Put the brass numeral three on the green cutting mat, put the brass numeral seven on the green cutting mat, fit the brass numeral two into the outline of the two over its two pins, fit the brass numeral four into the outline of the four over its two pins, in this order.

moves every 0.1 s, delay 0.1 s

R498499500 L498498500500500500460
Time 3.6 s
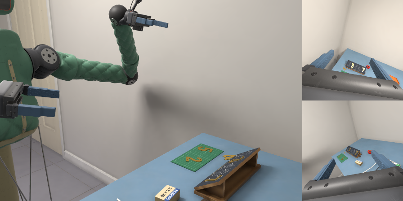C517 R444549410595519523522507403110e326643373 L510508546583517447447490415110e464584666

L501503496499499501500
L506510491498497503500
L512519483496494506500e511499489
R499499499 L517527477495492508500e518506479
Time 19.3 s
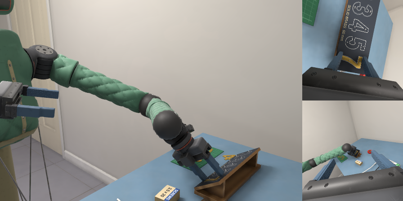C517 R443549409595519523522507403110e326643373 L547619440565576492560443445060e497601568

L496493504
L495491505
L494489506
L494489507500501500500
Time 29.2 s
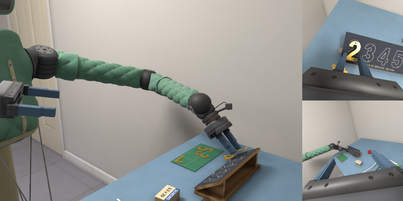C517 R444549410595519523522507403110e326642373 L577619482555567450433500426034e493582625

hold
L499498500
hold
L500499499
L501501498500500499500
L501502498
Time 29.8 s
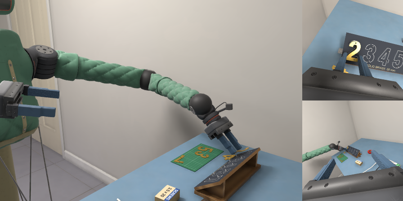C517 R444549410595519523522507403110e326642373 L578619482555566449432500426034e493582625

L500501498
L500500498
L500500498
L500500499
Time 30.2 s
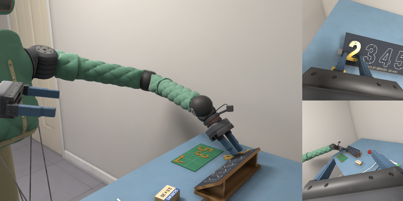C517 R444549410595519523522507403110e326642373 L579620481556566449432500426034e493583624

L500501499
L500501499
L500501499
L500500499
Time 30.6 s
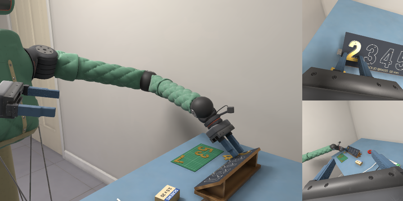C517 R444549410595519523522507403110e326642373 L579621481556566449432500426034e494583623

hold
hold
L499499499500500500510
L499499499500500500508
hold
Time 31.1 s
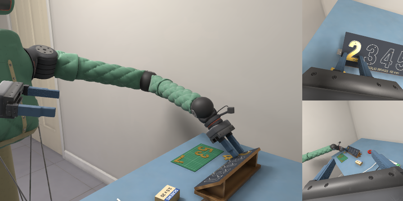C517 R444549410595519523522507403110e326642373 L579622481555566449432500427034e494583623

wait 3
L498497501
L496493502
L494488504
L492485506
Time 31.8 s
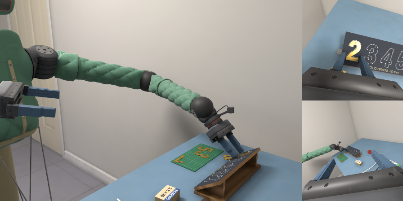C517 R444549410595519523522507403110e326643373 L579621481555566449432500427042e493583623

L494489504
hold
hold
hold
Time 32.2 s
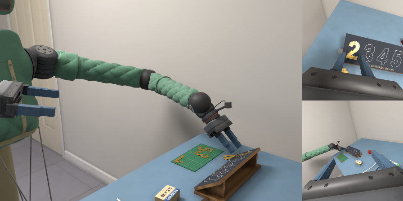C517 R443549410595519523522507403110e326642373 L577617483556566449432500427042e493581626

L498498501500494502477
L497498503500488504500
L495499504501482507500
L495499506501476510500
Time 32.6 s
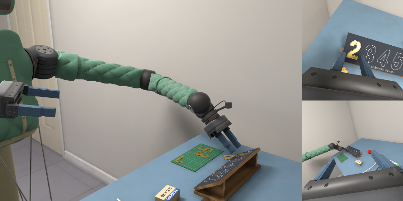C517 R444549410595519523522507403110e326642373 L577618484558568456441497419030e494582623

L495499506501473510500
L495501506502473510500
L495502507502473511500
L495502507501473511500
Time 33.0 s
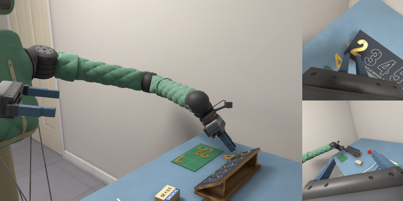C517 R444549410595519523522507403110e326642373 L575618486560577477472493404019e496584616

L495502507501473510500
L495502507502473510500
L495502507502473511500
L495503507501474511500
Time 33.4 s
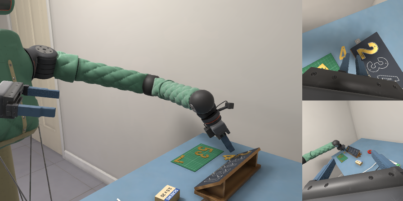C517 R444549410595519523522507403110e326642373 L574620489550587503517493402019e499586603

L495503506501478509500
L496502505501482507500
L497501504501486505500e503500482
L498501502501491503500
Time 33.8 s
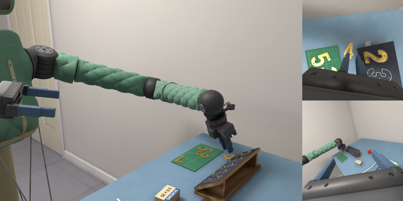C517 R444549410595519523522507403110e326642373 L572622491537592516544498410019e500587597

L498499501501495502500
hold
L500498501500500500500
hold
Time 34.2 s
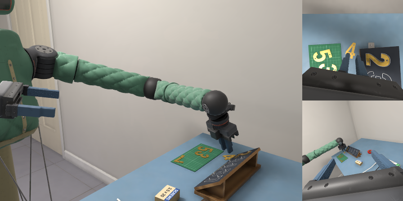C517 R443549410595519523522507403110e326642373 L572623492532593520552500415019e501586595

L499501501
L499510501
L500520501
L500519500499500500500
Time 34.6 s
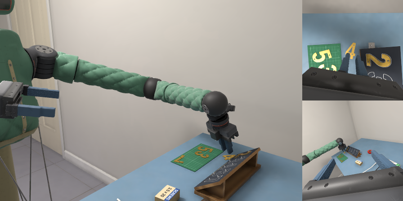C517 R443549410595519523522507403110e326642373 L572624492532593520552500415019e500587595

L500510500
L499504500
L498502500
L499501500
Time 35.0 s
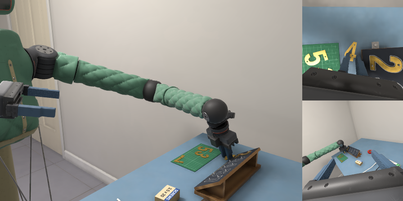C517 R444549410595519523522507403110e326642373 L572631492532593519552499415019e499590595

L499500500
hold
hold
L499500500500500500488
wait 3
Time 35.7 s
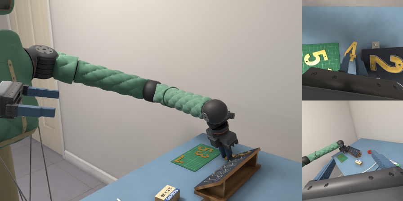C517 R443549410595519523522507403110e326642373 L572631492532593519552500415020e499590595

hold
hold
L499500500500500500497
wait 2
L499497500
L499492500
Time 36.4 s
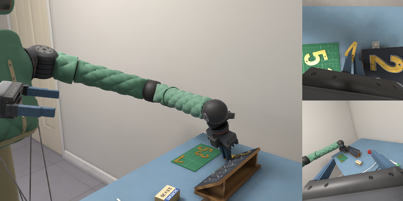C517 R443549410595519523522507403110e326642373 L572631492532593519552500415008e500590595

L498484499500502499500
L497479497499504497500
L494479491499512493500
L491483484499519490500
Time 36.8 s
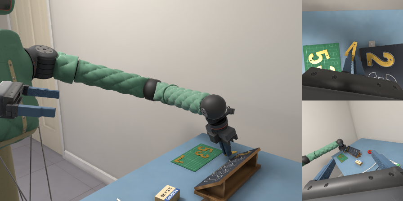C517 R444549410595519523522507403110e326642373 L572625491536592517548498412008e500588596

L489487479499523488500
L490490479499524487500
L490492480499524487500
L490492479498524488500
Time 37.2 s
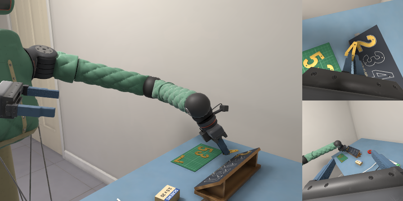C517 R443549410595519523522507403110e326642373 L567620481556583498510491401008e499586603

L490493479498524488500
L490494480498524487500
L489495480498524487500
L490496480499523488500
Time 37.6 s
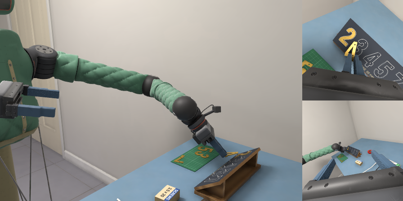C517 R443549410595519523522507403110e326642373 L563618472566571474473490404008e497586609

L490497480499523488500
L489498479498524488500
L491499483498520489500
L493500487499516491500
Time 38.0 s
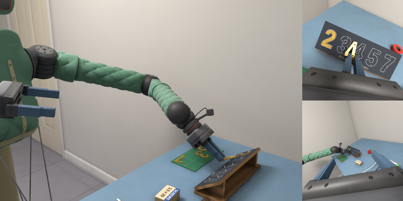C517 R444549410595519523522507403110e326642373 L560618464565560454446495416008e496587613

L495500490499512494500
L496499493499509496500
L497499497
hold
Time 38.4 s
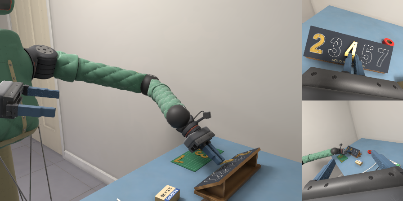C517 R444549410595519523522507403110e326642373 L558618461562554443433500426008e495587615

hold
hold
L500500499
L501502498500501499500
L501502498
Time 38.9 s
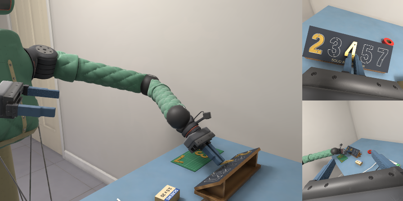C517 R443549410595519523522507403110e326642373 L558619460562554443432500426008e495587615

L501501499500500500500
L500501499
L500501499
L500501499
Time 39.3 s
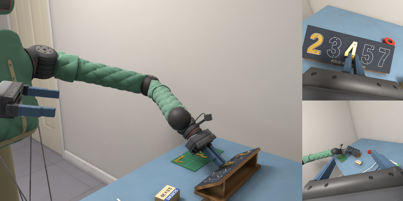C517 R444549410595519523522507403110e326642373 L559620460562554443432500427008e495587614

L500501499
L500501498
L501501498
L500500499
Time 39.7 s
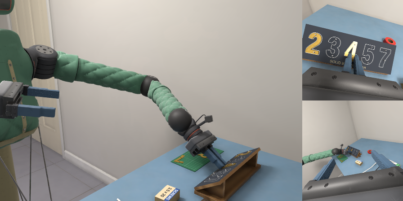C517 R444549410595519523522507403110e326642373 L560621459562554443432500427008e496588613

hold
hold
L499500500500500500508
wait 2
L500499500
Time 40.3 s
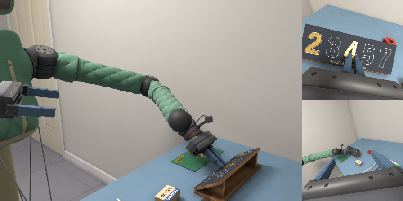C517 R443549410595519523522507403110e326642373 L560621459562554443432500427014e496588613

hold
hold
L499497501
L497493503
L494488505
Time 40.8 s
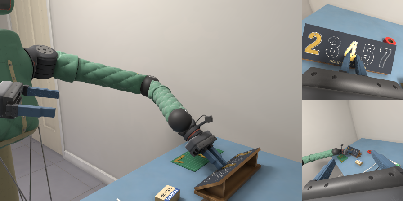C517 R444549410595519523522507403110e326642373 L559621459562554443432500426016e496588614

L492484507
L491478508
L491473508
L489467509
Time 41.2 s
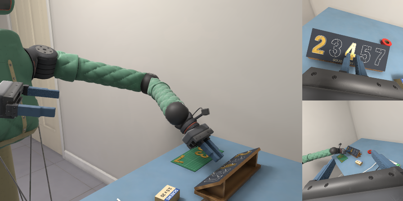C517 R443549410595519523522507403110e326642373 L556614462562554443432500426016e495585617

L488467509
L490469508
L492475507
L494483505
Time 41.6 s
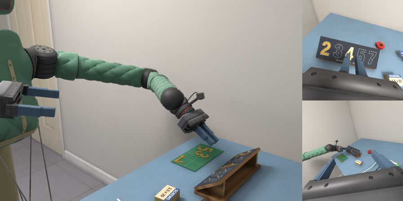C517 R443549410595519523522507403110e326642373 L552601466562554443432500426016e495580621

L495487503
L497492502
hold
L499499500
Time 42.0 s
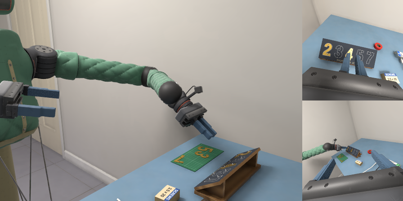C517 R444549410595519523522507403110e326642373 L551597467562554443432500426016e495577622

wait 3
L499498500500500500540
L499498500500500500540
L499498500500500500540
L499498500500500500540
L499498500500500500540
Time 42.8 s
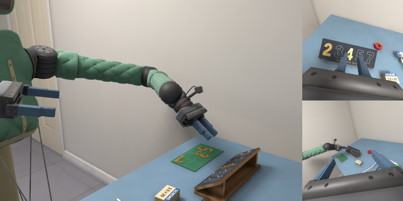C517 R444549410595519523522507403110e326642373 L551597467562554443432500427051e495577622

L498499500500500500540
L498499500500500499531
hold
L499498500500500500500
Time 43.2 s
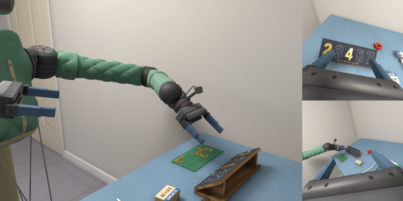C517 R444549410595519523522507403110e326642373 L551597467562554443432500427110e495577622

hold
hold
hold
hold
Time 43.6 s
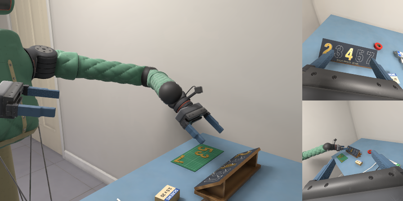C517 R444549410595519523522507403110e326642373 L551597467562554443432500427110e495577622

hold
hold
hold
hold
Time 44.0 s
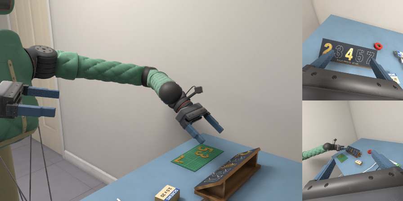C517 R444549410595519523522507403110e326642373 L551597467562554443432500427110e495577622

hold
